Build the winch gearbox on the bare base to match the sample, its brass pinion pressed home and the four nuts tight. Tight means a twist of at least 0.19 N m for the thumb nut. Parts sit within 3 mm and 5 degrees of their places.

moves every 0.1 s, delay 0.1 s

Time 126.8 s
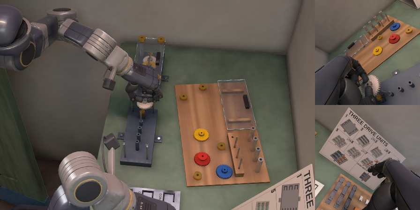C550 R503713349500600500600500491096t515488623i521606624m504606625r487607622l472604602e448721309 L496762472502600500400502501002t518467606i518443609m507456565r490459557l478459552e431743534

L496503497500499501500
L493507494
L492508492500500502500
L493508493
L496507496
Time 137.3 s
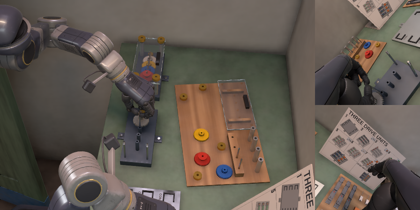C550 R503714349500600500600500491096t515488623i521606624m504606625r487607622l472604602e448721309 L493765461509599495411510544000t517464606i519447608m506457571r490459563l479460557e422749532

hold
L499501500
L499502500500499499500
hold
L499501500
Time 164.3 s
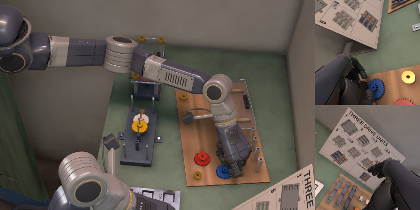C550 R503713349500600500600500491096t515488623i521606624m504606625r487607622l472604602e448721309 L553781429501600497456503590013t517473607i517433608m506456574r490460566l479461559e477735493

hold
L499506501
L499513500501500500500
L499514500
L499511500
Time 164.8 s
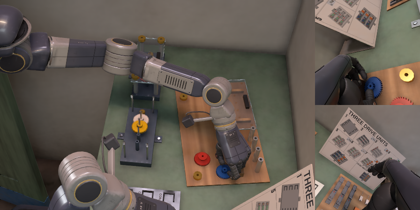C550 R503713349500600500600500491096t515488623i521606624m504606625r487607622l472604602e448721309 L553786429501600498456502590013t517473607i517433608m506456574r490460566l479461559e476737492

L499506501
hold
hold
Lt500496500i500504500
Lt500495500i500505500
Li501505500
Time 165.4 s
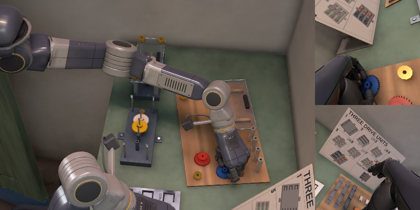C550 R503713349500600500600500491096t515488623i521606624m504606625r487607622l472604602e448721309 L553788429501600498456502590012t517472607i517434608m506456574r490460566l479461559e476737492

Li501505500
Li501505500
Lt500498500i500505500
Lt500497500i500505500
Lt500500499i500502499
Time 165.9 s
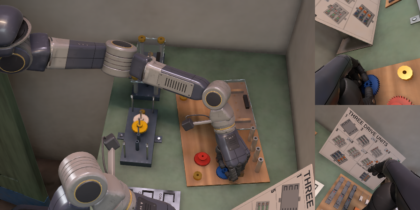C550 R503713349500600500600500491096t515488623i521606624m504606625r487607622l472604602e448721309 L553787429501600498456502590003t517467607i518442608m506456574r490460566l479461559e476737492

Lt501498497i501503497m500500497r500500498l500500498
Lr500500497
Lt501495498i501504498m500500497l501500497
Lm500500497r500500497
Lt499497500m500500497r500500497l501500498
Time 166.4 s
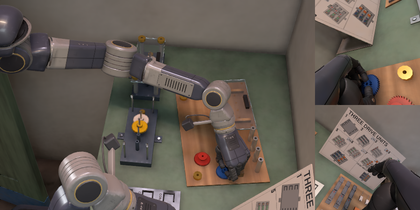C550 R503714349500600500600500491096t515488623i521606624m504606625r487607622l472604602e448721309 L553788429501600498456502590002t518467606i519442608m506456571r490460563l479461557e476737492

Lm500500497l500500498
Lt500497499m500500497r500500497l500500498
L499498500
L499493500m500500497r500499498l500499498
L498486501
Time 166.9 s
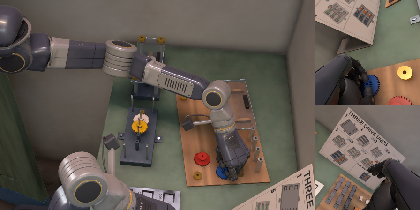C550 R503713349500600500600500491096t515488623i521606624m504606625r487607622l472604602e448721309 L553787429501600498456502590002t517467606i519442608m506456566r490460559l479461554e476737492

L497474502
L493465503m500499499r500499499l500499499e503485510
L481468507500498500500e495491522
L469476513500497500500e486500532
L460482518500496500500e479505537
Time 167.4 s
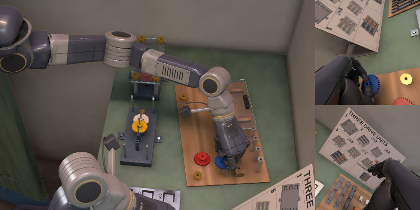C550 R503714349500600500600500491096t515488623i521606624m504606625r487607622l472604602e448721309 L550774430501600499455502589003t518467606i519442608m506455564r490459558l478459552e475733498

L454485520500495500500e475507537
L452486520499495501500e472507534
L452485520499496501500e471506531
L452485519500496501500e471505528
L452486519500496500500e470505525
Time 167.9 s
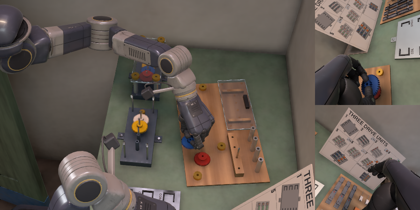C550 R503713349500600500600500491096t515488623i521606624m504606625r487607622l472604602e448721309 L526765441502600498447503585003t518467606i519442608m506455564r490458558l478459552e461736518

L452486520500496500500e468504523
L454487520500495501500e469503520
L461492516500496501500
L470498512500497501500
L483506507
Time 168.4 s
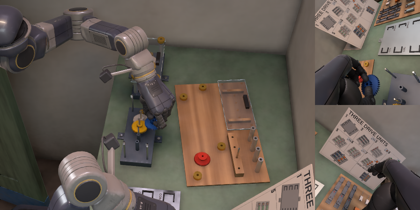C550 R502713349500600500600500491096t515488623i521606624m504606625r487607622l472604602e448721309 L499758451503600498440504580003t518467606i519442608m506455564r490458558l478459552e440740531

L493511503
L497509501
hold
L499500500
hold
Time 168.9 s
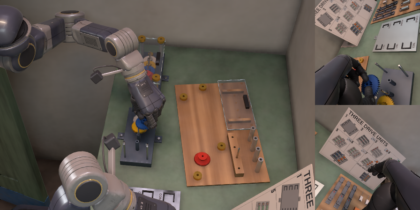C550 R503713349500600500600500491096t515488623i521606624m504606625r487607622l472604602e449721309 L496762453502600498439503579003t518467606i519442608m506455564r490458558l478459552e437743531

hold
hold
hold
L500500500
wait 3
L495503500
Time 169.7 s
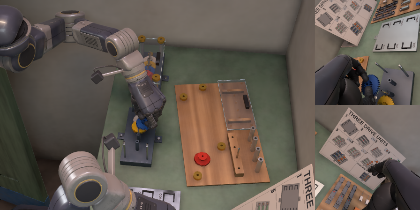C550 R503713349500600500600500491096t515488623i521606624m504606625r487607622l472604602e448721309 L497762453502600498439503579003t518467606i519442608m506455564r490458558l478459552e437743531

L490507501501500499500
L488508502
L490508501
L494506501
L497504500
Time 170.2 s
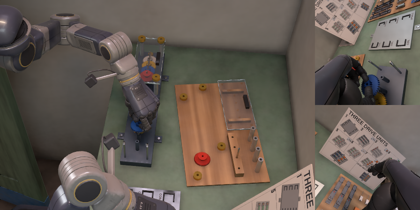C550 R502713349500600500600500491096t515488623i521606624m504606625r487607622l472604602e448721309 L492766453503600499439503579003t518467606i519442608m506455564r490458558l478459552e433746532

L499504500
L499504500
L499502500500500499500
hold
hold
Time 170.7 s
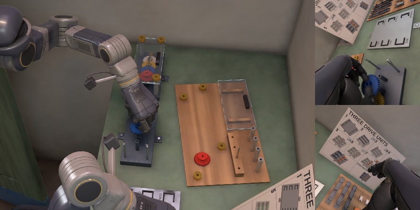C550 R503713349500600500600500491096t515488623i521606624m504606625r487607622l472604602e448721309 L492768453504600499439503579003t518467606i519442608m506455564r490458558l478459552e431747531

L499504500e499499501
L499509500
L499514500
L499515500
L499512500
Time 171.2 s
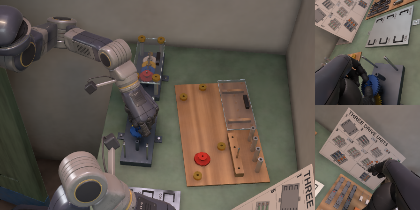C550 R503713349500600500600500491096t515488623i521606624m504606625r487607622l472604602e449721309 L492774453504600499439503579003t518467606i519442608m506455564r490458558l478459552e428750531

L499508500i500503499
Lt500499500i500501500
Lt500501500i500499500
Lt500503500i500498499
Lt500504501i500497499
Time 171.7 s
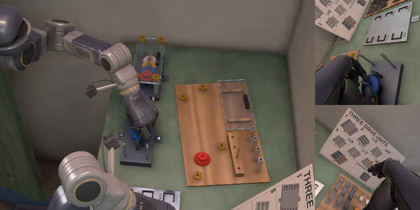C550 R503713349500600500600500491096t515488623i521606624m504606625r487607622l472604602e449721309 L492776453504600499439503579004t517467607i519441608m506455564r490458558l478459552e427751530

Lt500505501i500496500
Lt500503499i499494500m500501505r500500503l500501503
Lt500502499m500501507r500500504
Lm500501507r500501503
Lm500500505r500500502l501502503
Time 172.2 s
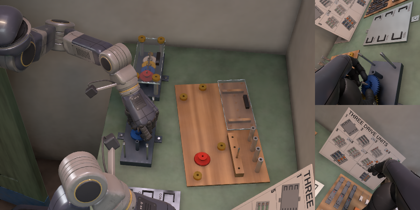C550 R503713349500600500600500491096t515488623i521606624m504606625r487607622l472604602e449721309 L492776453504600499439503579012t518473606i518435608m506456569r490459561l478460555e427751530

Lm500500503r500500502l501502503
Lt500499500m500500502
Lr499500502l500500502
Lm500500501r499500502
hold
L499498500t500497500i500503500r500501502l500499501
L499492500t500498499i500502499m500500499r500501501l500499500
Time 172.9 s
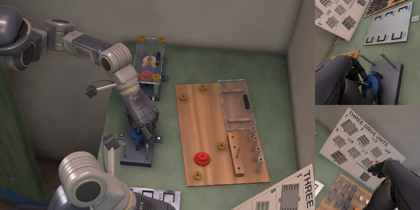C550 R503713349500600500600500491096t515488623i521606624m504606625r487607622l472604602e449721309 L492776453504600499439503579012t518472606i518434608m506457574r490459564l479462559e427751530

L499484500t500498500i500502500m500500501r500501501l500500501
L502473499t500499499i500501499m500499500l501500500
L506465499t500499501i500501501m500500501
L518471496500497500500t500499500i500502500m500500499e529478501
L530483493499495500500t500501500i500500501m500500501e531482495
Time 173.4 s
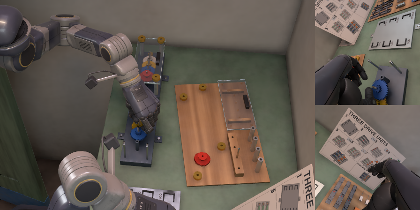C550 R503713349500600500600500491096t515488623i521606624m504606625r487607622l472604602e449721309 L494765453504600499439503579008t518469606i518436607m506456574r490460566l479461559e434745531

L540493491499494500500t500501500e532489489
L546498490499493499500t500500501m500500501e533492485
L548501490499492499500e532492483
L548501490499492499500e530492482
L549501490499492498500t500500499e529492479
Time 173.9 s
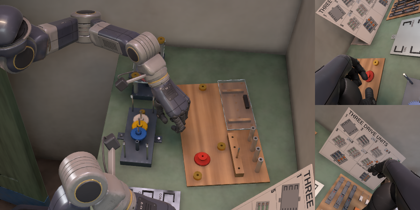C550 R503714349500600500600500491096t515488623i521606624m504606625r487607622l472604602e448721309 L519761448504600498429504570008t518469607i518436608m506457575r490460566l479461559e455737523

L549501490499492498500t500500499e528492477
L548501490499493499500e527491476
L548501490499493499500e526490474
L549501490499492498500e525489472
L547503491499492498500e523490470
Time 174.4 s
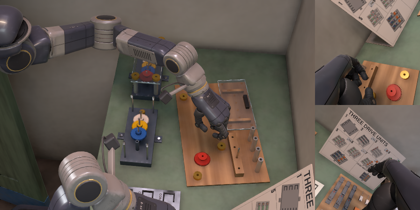C550 R503713349500600500600500491096t515488623i521606624m504606625r487607622l472604602e448721309 L544761442504600497421506561008t518469606i518436608m506457575r490460566l479461559e467733513

L538509493499494498500e517497473
L528516495500495498500e511500479
L515518498
L505515501500499499500
L500510502
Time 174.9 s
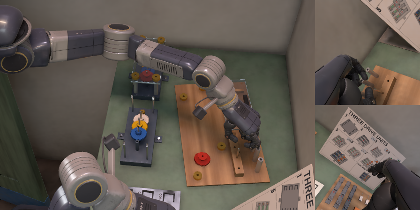C550 R503714349500600500600500491096t515488623i521606624m504606625r487607622l472604602e448721309 L563768438506600496415507552008t518469606i518436608m506457575r490460566l479461559e475731500

L499504501
L499501500
hold
hold
hold
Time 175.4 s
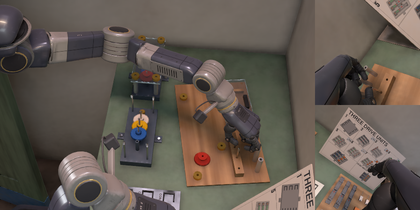C550 R503713349500600500600500491096t515488623i521606624m504606625r487607622l472604602e448721309 L563770438507600496415508552008t518469606i518436608m506457575r490460566l479461559e475732500

L499506501
L499512501
L498514501
L498511501
L499505501
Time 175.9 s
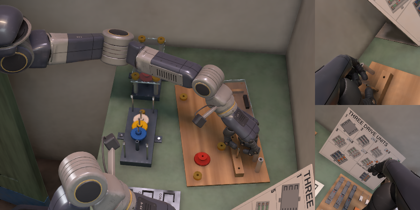C550 R503714349500600500600500491096t515488623i521606624m504606625r487607622l472604602e448721309 L563775438507600496415508552008t518469606i518436608m506457575r490460566l479461559e474734500

L499501500
hold
Lt500496500i500505499
Lt500495500
Li501505500
Li501505500
